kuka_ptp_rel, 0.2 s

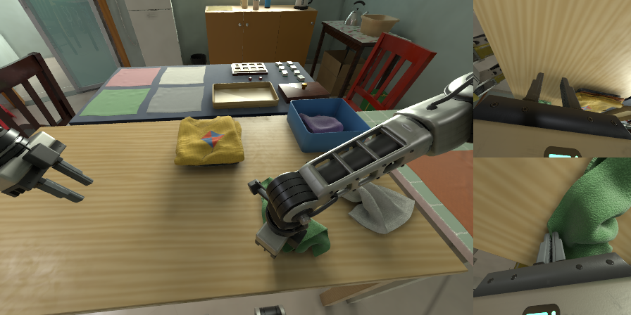R joints 90 32 -121 131 -114 71 61, 282 -119 775, 5 -5 -100, 68 -73 7, 4. L joints 86 78 -91 105 111 -75 -68, 393 306 891, -1 -42 -91, 100 -2 0, 34. Torso joints 359. Base. Head -6 46. Camera 120 -8 1234, 69 -7 -72, -10 -99 0

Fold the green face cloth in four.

R: PTP_REL {A1 2.59, A2 1.01, A3 0.63, A4 0.85, A5 3.41, A6 -0.62, A7 -1.70}
R: GRIP(0.0)
L: PTP_REL {A1 -0.03, A2 0.10, A3 -0.01, A4 0.11, A5 -0.03, A6 0.08, A7 -0.01}
